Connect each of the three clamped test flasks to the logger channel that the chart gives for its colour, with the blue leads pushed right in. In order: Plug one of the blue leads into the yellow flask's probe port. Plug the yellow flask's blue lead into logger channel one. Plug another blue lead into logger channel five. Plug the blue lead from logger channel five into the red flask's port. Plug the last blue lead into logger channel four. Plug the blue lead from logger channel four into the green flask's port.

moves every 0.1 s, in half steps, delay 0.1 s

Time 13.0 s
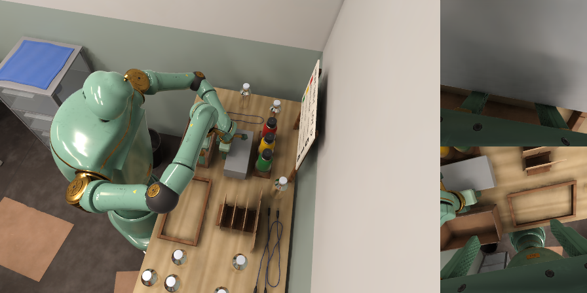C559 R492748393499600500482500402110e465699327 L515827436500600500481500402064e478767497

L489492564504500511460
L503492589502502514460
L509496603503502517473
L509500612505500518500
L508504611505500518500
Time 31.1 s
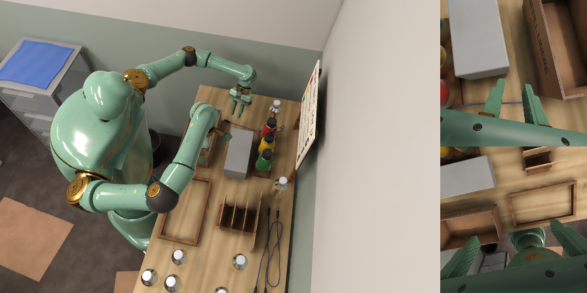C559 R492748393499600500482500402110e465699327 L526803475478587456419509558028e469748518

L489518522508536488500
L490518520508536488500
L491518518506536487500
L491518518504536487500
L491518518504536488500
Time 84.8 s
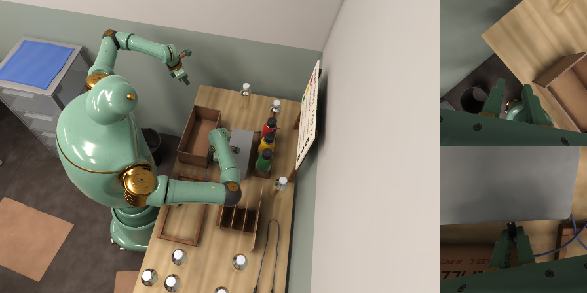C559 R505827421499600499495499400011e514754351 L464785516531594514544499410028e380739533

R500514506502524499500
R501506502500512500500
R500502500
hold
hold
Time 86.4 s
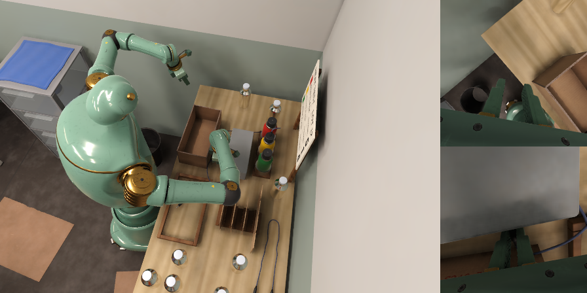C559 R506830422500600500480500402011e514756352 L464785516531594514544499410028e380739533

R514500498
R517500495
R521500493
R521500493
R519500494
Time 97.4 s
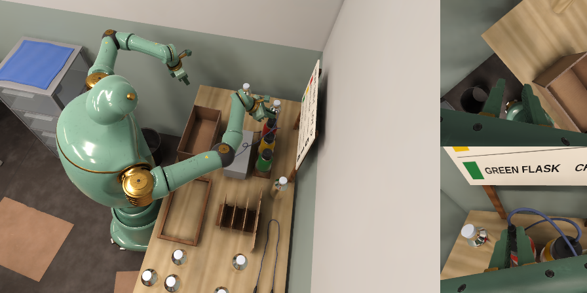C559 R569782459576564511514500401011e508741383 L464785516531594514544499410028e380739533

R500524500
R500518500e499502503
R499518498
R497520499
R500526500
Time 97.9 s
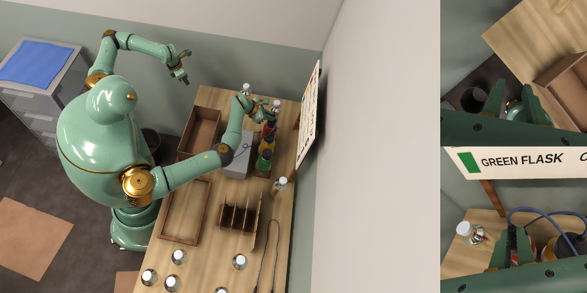C559 R569787459577563511514500401011e507743384 L464785516531594514544499410028e380739533

R500528500
hold
hold
R499506498
R499496498
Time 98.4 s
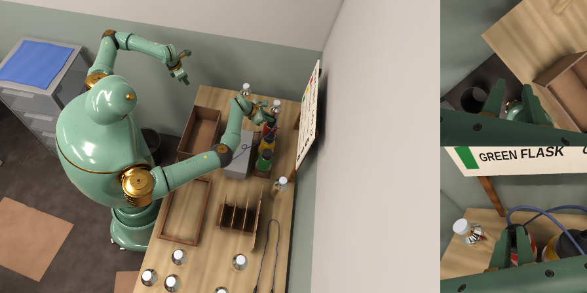C559 R569790460578562511514500401011e507744385 L464785515531594514544499410028e380739533

R499494498
hold
hold
R499494498500500500517
hold
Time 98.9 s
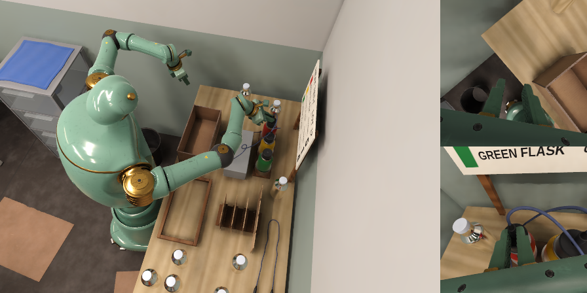C559 R569790460576564511514500401011e507744384 L464786516531594514544499410028e380739533

hold
hold
R489498499
R474490498
R454480487500502500500
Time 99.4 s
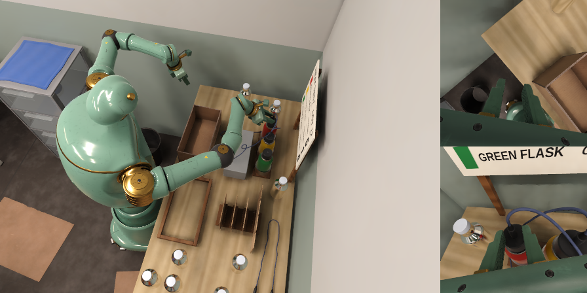C559 R568789459576564511514500401028e507744384 L464786516531594514544499410028e380739533

R435470472501506502500e518486465
R435470447500512508500e522482455
R451478417499520517500e524482444
R471484394498528521500
R484490388499532523500
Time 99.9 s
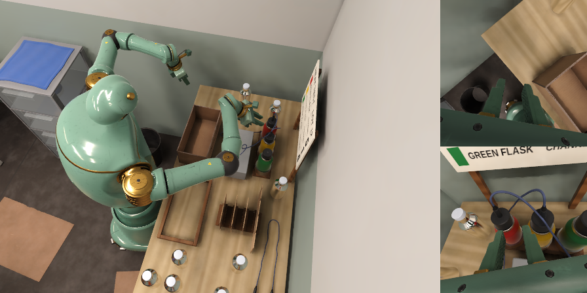C559 R554783448573568505506501400028e513740373 L464785516531594514544499410028e380739533

R489492386500532525500
R489492384502532527500
R489492384504532526500
R487492387503532524500
R487492387505534523500
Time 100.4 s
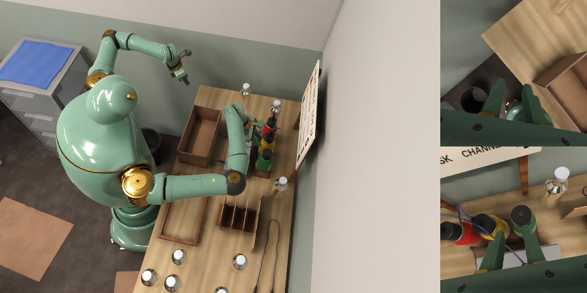C559 R551780419555582489479502402028e517736352 L464785516531594514544499410028e380739533

R488494388505534523500
R489496386507534523500
R491498383509534520500
R491500385510534518500
R491504385510536518500
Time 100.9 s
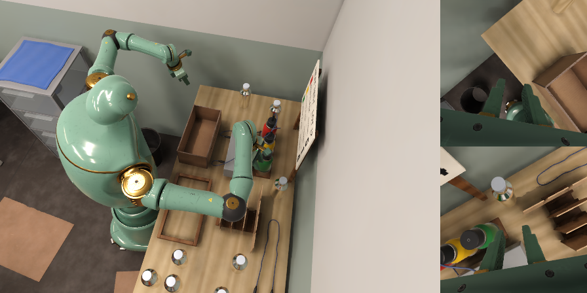C559 R548779389534592482451501413028e515731328 L464785516531594514544499410028e380739533

R494506389509536516500
R494508389509538514500
R494510389510538512500
R497510390509538510500
R499512391509538508500
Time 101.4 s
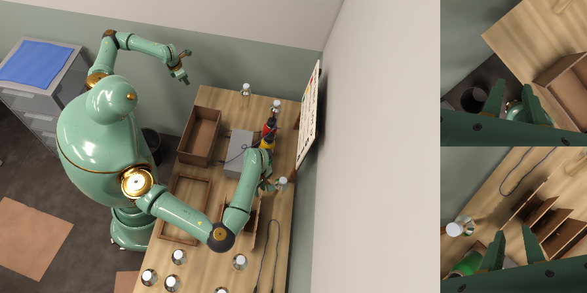C559 R546781360516597483425500434028e505731304 L464785516531594514544499410028e380739533

R500516393508536506500
R499518396508536504500
R500518395508538504500
R500518395508538504500
R500518395507538502500
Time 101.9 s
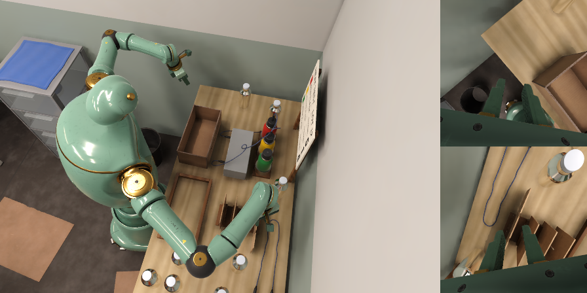C559 R546785331505599487407500463028e491733288 L464785516531594514544499410028e380739533

R501520397507538502500
R503518396507536502500
R503520396508536500500
R502524394508538500500
R500536401506536500500
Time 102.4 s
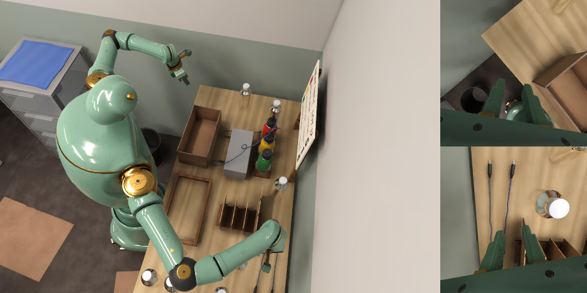C559 R547791303500600494400500498028e479733280 L464785516531594514544499410028e380739533

R499552410506530498500
R495570424506524498500
R490588442503518497500
R489596464501510497500
R488594481
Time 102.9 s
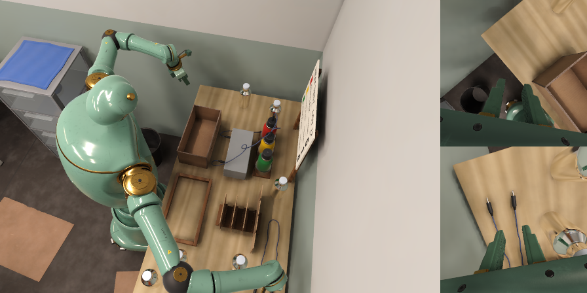C559 R546807281499600500403499524028e476734278 L464785516531594514544499410028e380739533

R491576490
R492556494
R496532499
R498514501
hold
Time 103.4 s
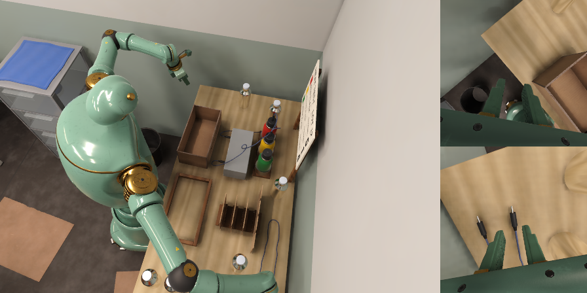C559 R544825277500600500403500526028e480736280 L464785516531594514544499410028e380739533

hold
R498498501
R498504501500502500500
R498518501500506500500
R498532501500510500500
R500540500500510500500
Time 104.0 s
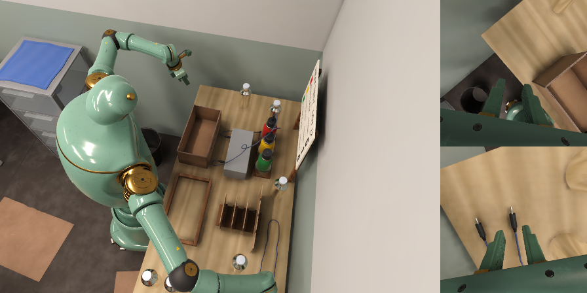C559 R544827277500600500404500527028e480737281 L464785516531594514544499410028e380739533

R501540502500508500500
R498532501500506500500
R498520501
R500510500
R500506500
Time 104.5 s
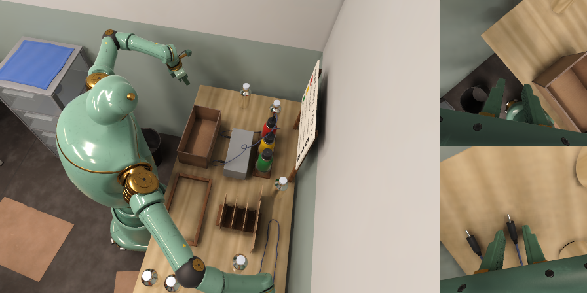C559 R543836277500600500406500534028e484740283 L464785516531594514544499410028e380739533

R500506500
R500506500
R500504500
R498502501
R498502501
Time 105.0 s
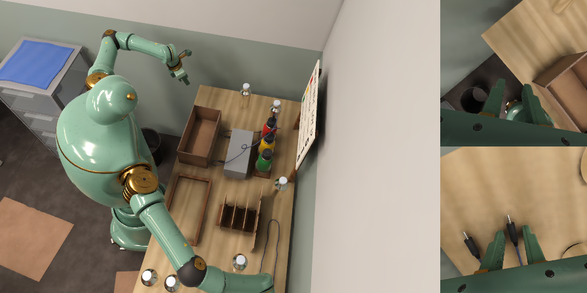C559 R544838277500600500406500534028e485741284 L464785516531594514544499410028e380739533

hold
hold
R499496498
R501494497
R501494497500498500500
hold
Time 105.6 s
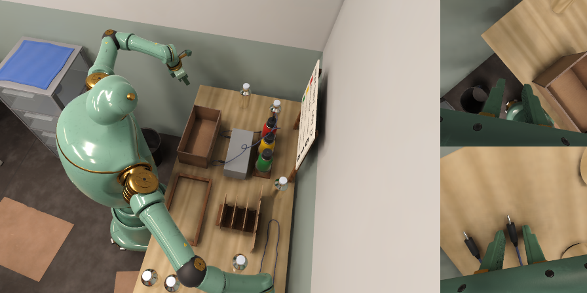C559 R544837277500600500406500534028e485741284 L464785516531594514544499410028e380739533

hold
R500500500500500500472
hold
hold
hold
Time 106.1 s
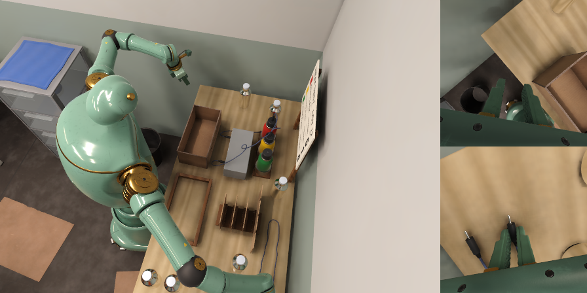C559 R544837277500600500406500533011e485741284 L464785516531594514544499410028e380739533

R498496501
R499480498497500499500
R501460497497498497500
R503434497494496495500
R503412497492494494500
R506396494488490489500
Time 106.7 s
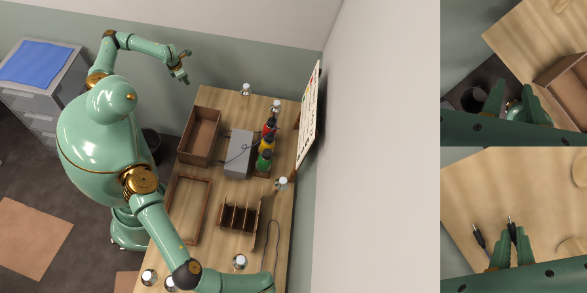C559 R544829277502600497405503531011e481737281 L464785516531594514544499410028e380739533

R506390494483488486500
R508390493481486485500
R511386494478484484500
R511386494478484484500e464490486
R511386494478484484500e465494488
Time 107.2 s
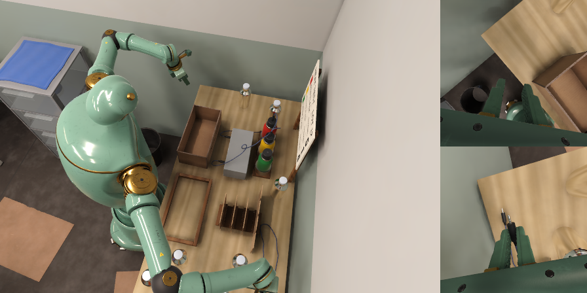C559 R546800275516597483403519518011e468730274 L464785516531594514544499410028e380739533

R511384494480484483500e474496491
R511384494480484483500
R511386496478484482500
R511386496478484482500
R511384496478484484500
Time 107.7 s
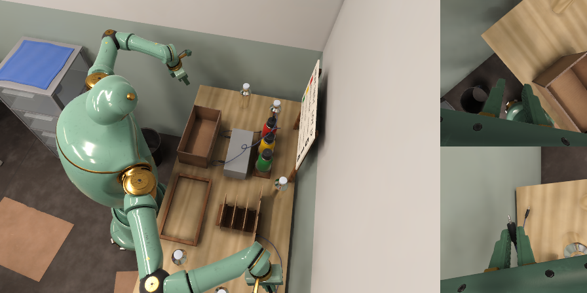C559 R549770274535589469407536498011e461728272 L464785516531594514544499410028e380739533

R510384497480484483500e500500500
R510386499480484483500e504506501
R508384500478484482500e511504503
R508386500478484484500e521502506
R508384500480484483500
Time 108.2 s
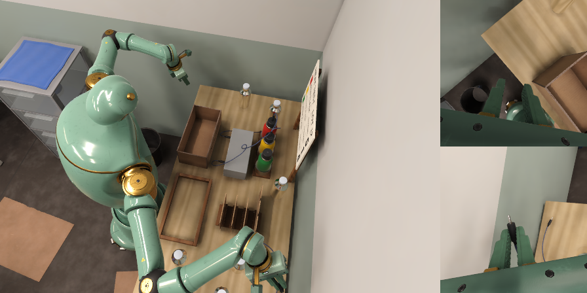C559 R552739274553575460415548477011e461728272 L464785516531594514544499410028e380739533

R506384500483486485500
R506384500483486485500
R506382500481486485500
R504384501481486485500
R503384503483486485500
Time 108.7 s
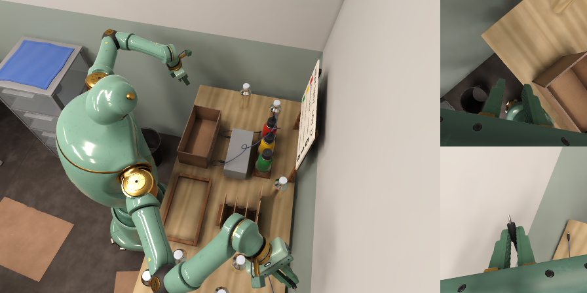C559 R554708273568559457427553457011e471727276 L464785516531594514544499410028e380739533

R504386505483488485500
R502384508481488485500
R501384510481486485500e563466554
R498382513480486483500e552454553
R497382516482488483500e539444551
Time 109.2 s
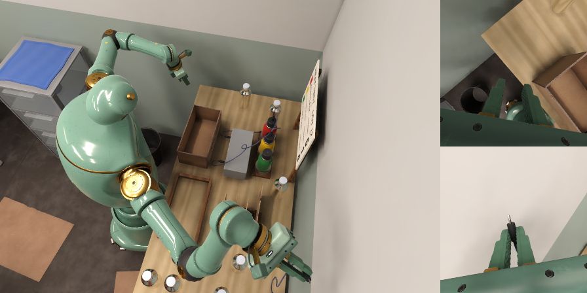C559 R555677275581542459441554440011e489722288 L465786516531594514544499410028e380739533

R496384520482488483500e531438551
R495382523480486483500e519432548
R491382526480486483500
R492384528481486485500
R492390528483488485500
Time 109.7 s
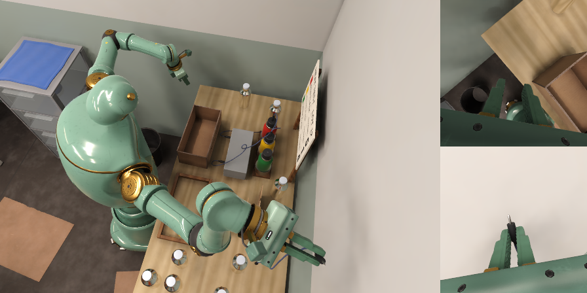C559 R553646279590524464457550425011e496705301 L464785516531594514544499410028e380739533

R491402526485490486500
R493428519488492489500
R496452514491494492500
R500474506
R501490502497498497500
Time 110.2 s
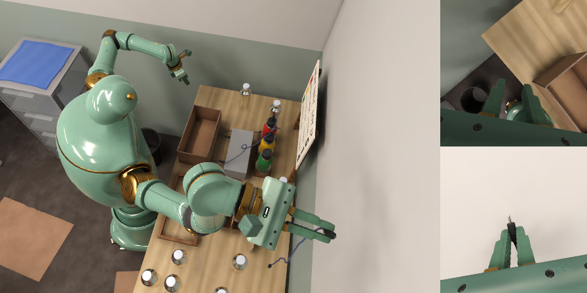C559 R551624285595512470468545416011e492689310 L464785516531594514544499410028e380739533

R501498502
R500500500500500500500
hold
hold
hold
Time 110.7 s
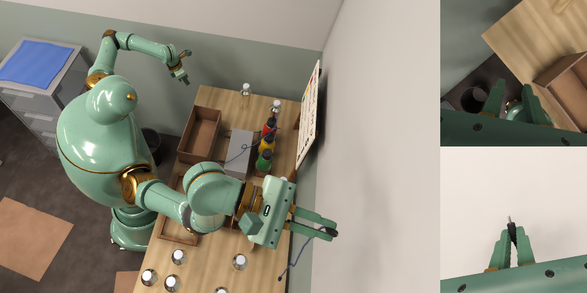C559 R551623285595510470469544416011e492689310 L464785516531594514544499410028e380739533

hold
hold
hold
hold
hold
